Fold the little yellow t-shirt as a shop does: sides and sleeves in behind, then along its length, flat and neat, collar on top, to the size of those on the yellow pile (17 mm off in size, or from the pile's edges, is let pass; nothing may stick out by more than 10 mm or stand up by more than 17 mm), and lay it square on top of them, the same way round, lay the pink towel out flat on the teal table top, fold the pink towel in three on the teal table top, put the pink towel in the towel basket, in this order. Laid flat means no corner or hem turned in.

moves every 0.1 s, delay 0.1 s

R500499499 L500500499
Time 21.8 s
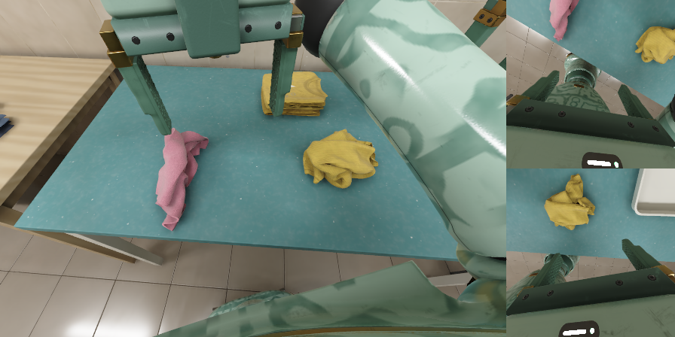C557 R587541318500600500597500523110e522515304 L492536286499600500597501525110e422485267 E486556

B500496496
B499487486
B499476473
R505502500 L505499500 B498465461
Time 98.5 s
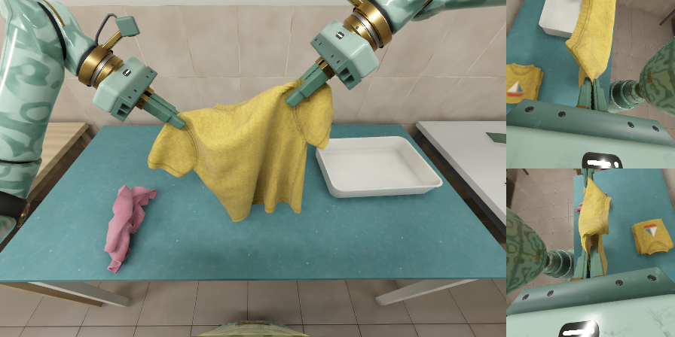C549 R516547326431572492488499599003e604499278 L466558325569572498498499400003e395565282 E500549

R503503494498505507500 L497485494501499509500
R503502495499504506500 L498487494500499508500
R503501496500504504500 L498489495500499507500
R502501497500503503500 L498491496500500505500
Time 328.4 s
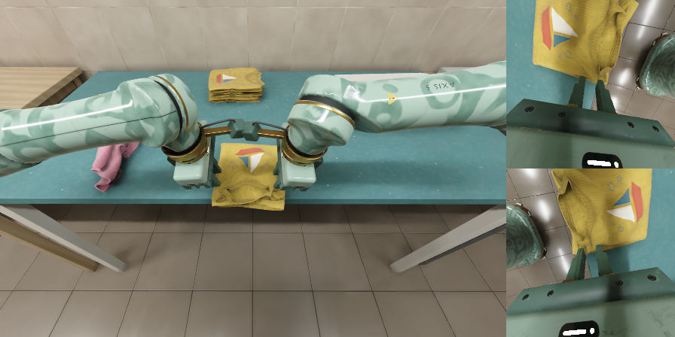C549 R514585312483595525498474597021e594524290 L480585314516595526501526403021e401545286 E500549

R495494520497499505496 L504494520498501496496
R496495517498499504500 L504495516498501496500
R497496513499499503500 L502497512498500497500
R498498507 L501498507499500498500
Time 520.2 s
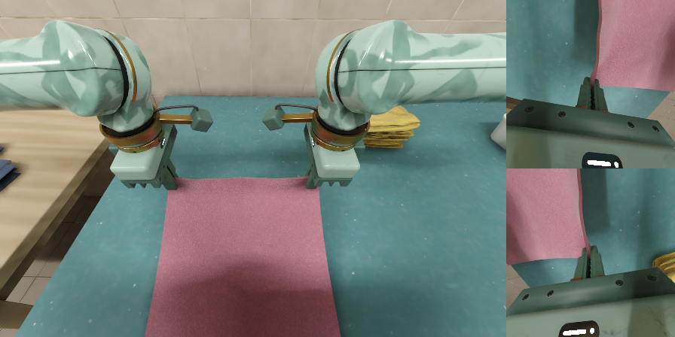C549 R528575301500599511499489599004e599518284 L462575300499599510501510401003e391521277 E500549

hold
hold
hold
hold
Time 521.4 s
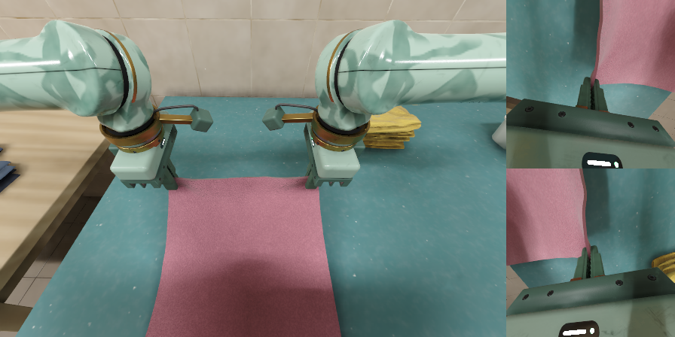C549 R528575301500599511499489599004e599518285 L462575300500599511501511401003e391521278 E500549

hold
hold
hold
hold
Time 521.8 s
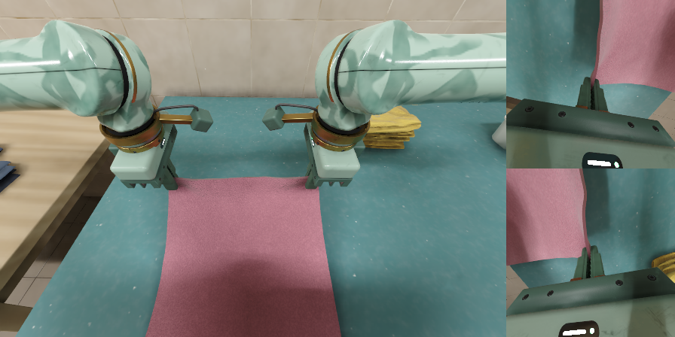C549 R528575301500599511499489599004e599518285 L462575300500599511501511401003e391521278 E500549

hold
hold
hold
hold
hold
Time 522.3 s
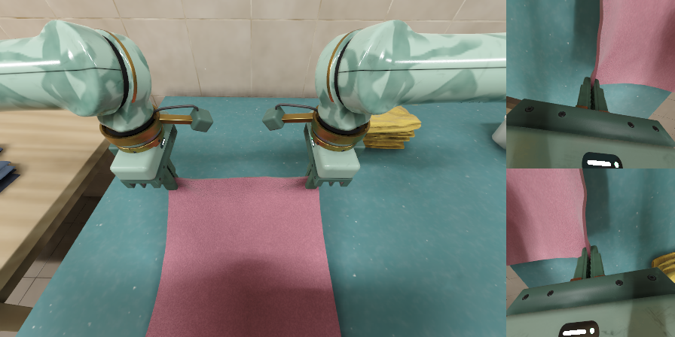C549 R528575301500599511499489599004e599518285 L462575300500599511501511401003e391521278 E500549

hold
hold
hold
hold
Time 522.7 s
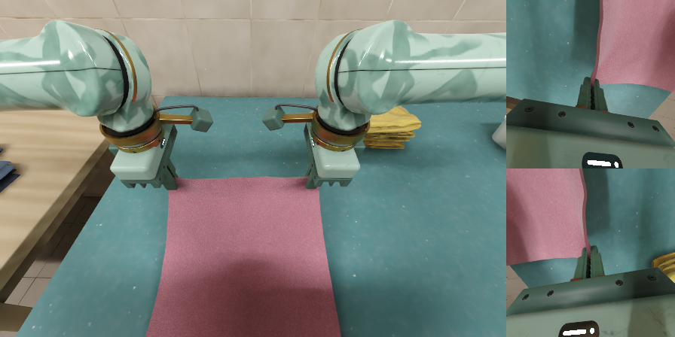C549 R528575301500599511499489599004e599518285 L462575300500599511501511401003e391521278 E500549

hold
hold
hold
hold
hold
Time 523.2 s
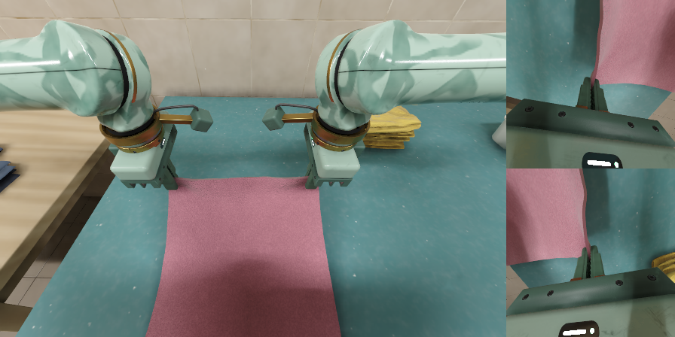C549 R528575301500599511499489599004e599518285 L462575300500599511501511401003e391521278 E500549

hold
hold
hold
R500501503 L500501503
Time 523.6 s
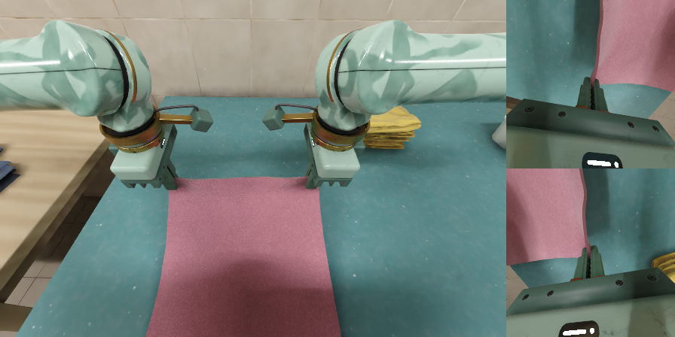C549 R528575301500599511499489599004e599518285 L462575300500599511501511401003e391521278 E500549

R500502507 L500502508
R500503510 L500503512
R500504513 L500504514
R501505515 L500505516
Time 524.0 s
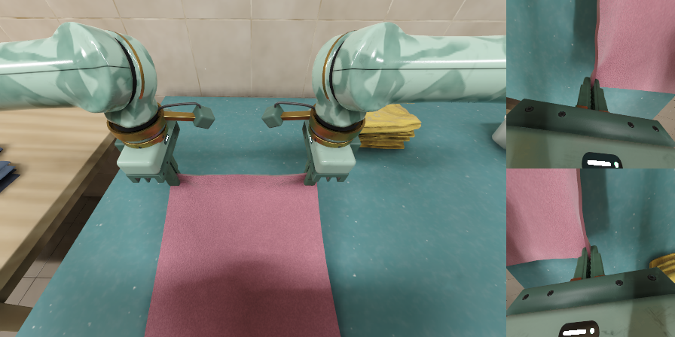C549 R528577304500599510499490599004e599519285 L462577304499599510501510401003e392522278 E500549

R501506517 L500505518
R500506518 L500505519
R500506519 L500506520
R501506520 L499507522
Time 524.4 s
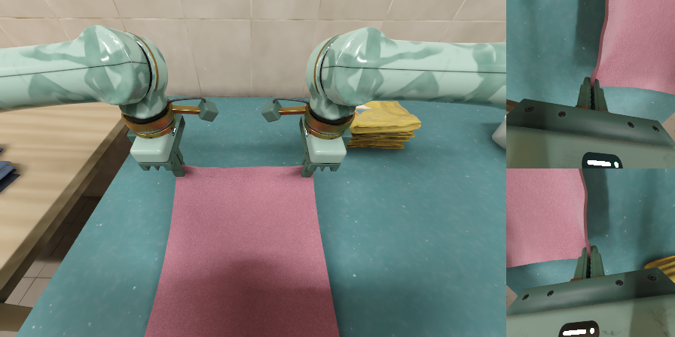C549 R528579312500599510499490599004e598522287 L462579312499599510501510401003e394525280 E500549

R501506521 L499506523
R500506520 L500506521
R500506520 L500506521
R501505520 L500505520
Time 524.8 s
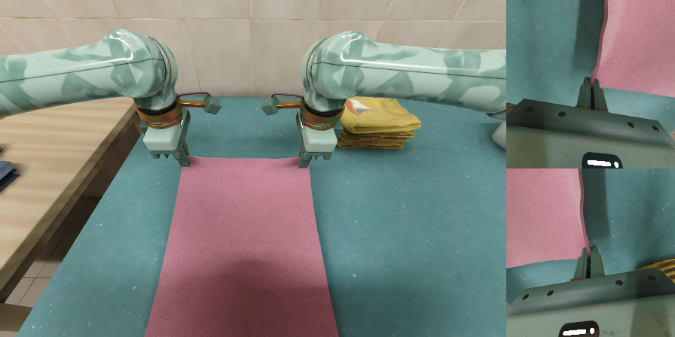C549 R528582321500599510499490599004e596526288 L462582322499599510501510401003e397528283 E500549

R501505519 L500505519
R500504518 L500504519
R500504517 L500504518
R501503518 L500503518500500499500
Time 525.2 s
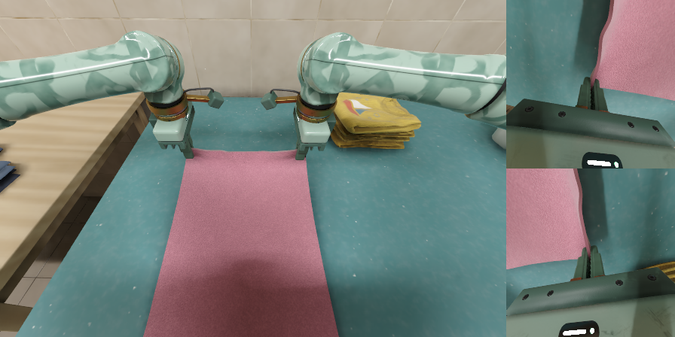C549 R529585329500600510499490599004e593529290 L462585330499599510501510401003e400531285 E500549

R501503518500501500500 L500503519
R500504519 L500504519
R500504519500500500500 L500504519
R500503518 L501503519500500500500
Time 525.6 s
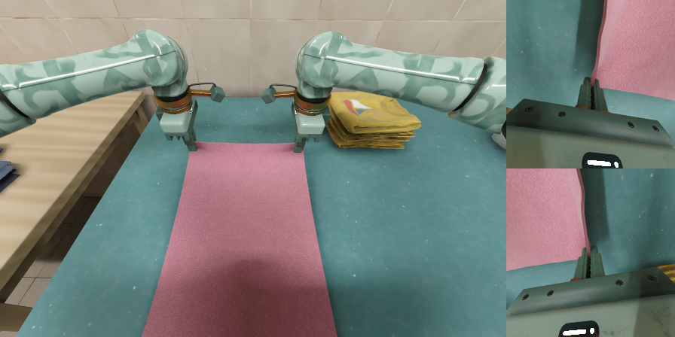C549 R529587338500600509499491600004e589531292 L462587339500600509501509400003e404533288 E500549

R501503518500500500500 L500503518
R501503518 L500503517500500500500
R500503517500500500500 L500503517499500500500
R500503515499500500500 L501503516
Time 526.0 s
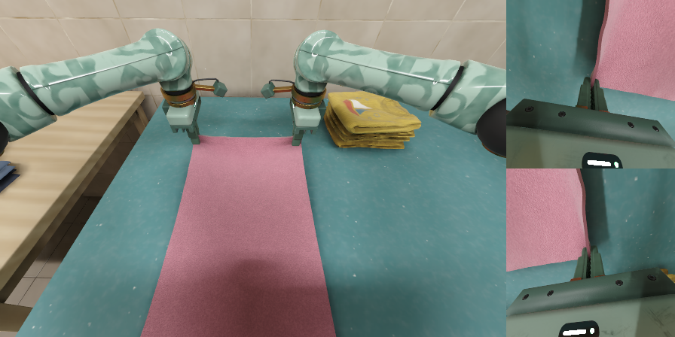C549 R529588346500600508499492600004e584533294 L462588347500600508501508400003e410535290 E500549

R501503515 L501503515
R501503514 L500503513500500500500
R500503512500500500500 L500503512
R500503511 L501503511500500500500
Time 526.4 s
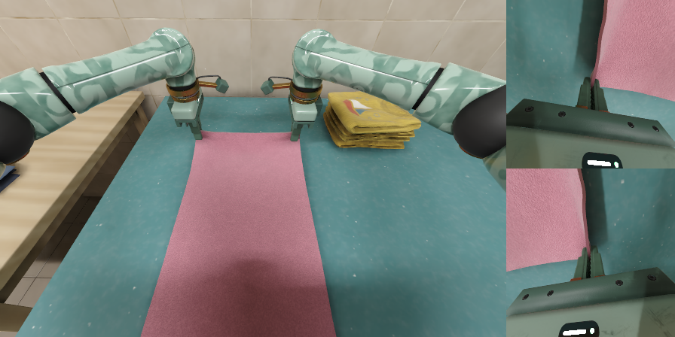C549 R529590352500600507499493600004e578535295 L462590353500600507500507400003e416536292 E500549

R500503510499500500500 L500503510499500500500
R500503510 L500503510
R500503509499500500500 L500503509499500500500
R500503508 L501503508
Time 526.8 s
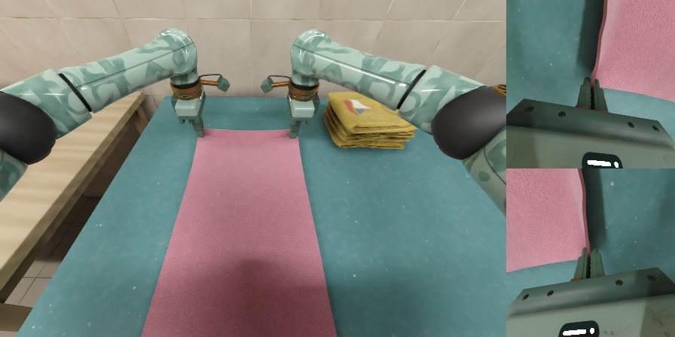C549 R529592357500600505499495600004e573536296 L462592358500600505500505400003e421537294 E500549

R500504507499500500500 L501503507499500500500
R500504505 L500503506
R501503504 L500503504
R500503503 L500503503
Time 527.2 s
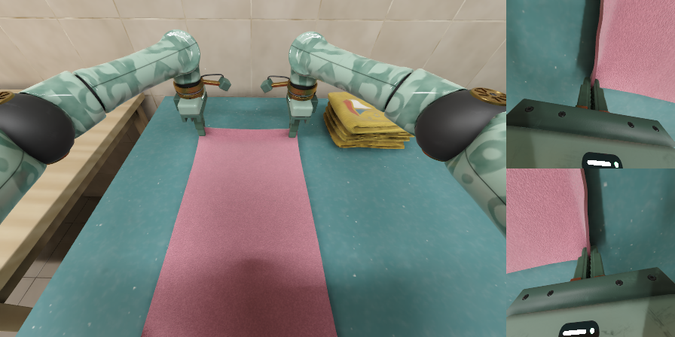C549 R529594360500600504499496600004e568538297 L462594361500600504500504400003e427538295 E500549

R500503502 L501504502500500500500
R500503501 L500504501
R500503501 L500502500
R500501500 L500500500
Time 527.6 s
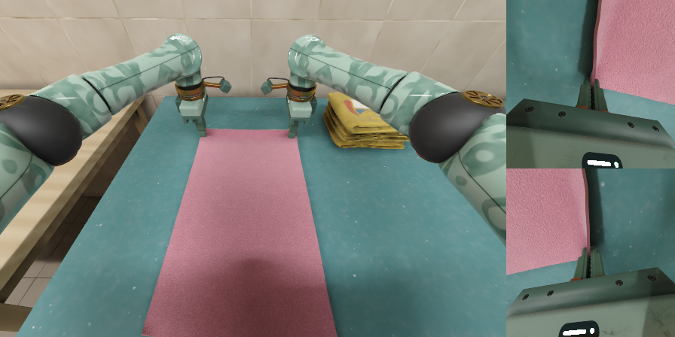C549 R529595361500600504499496600004e566539297 L462595362500600504500504400003e428540295 E500549

L500500500
hold
hold
R500499501 L500499501
R500500503500500500515 L500499503500499500515
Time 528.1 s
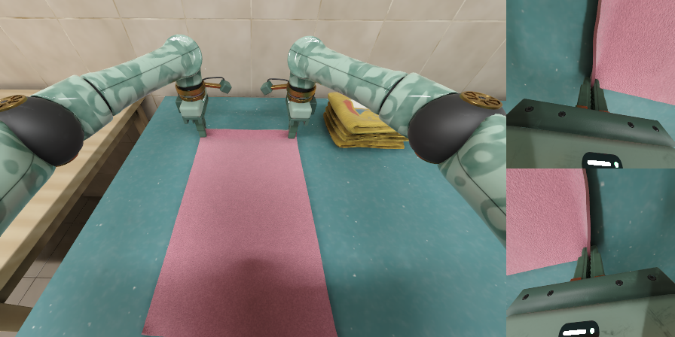C549 R529596361500600504499496600004e566539297 L462596362500600504500504400003e429540296 E500549

R500500504 L500499504
R500500504500500500518 L499499505501500500512
R500499505501500500500 L499499505
R499499505501500500509 L500499505501500501509
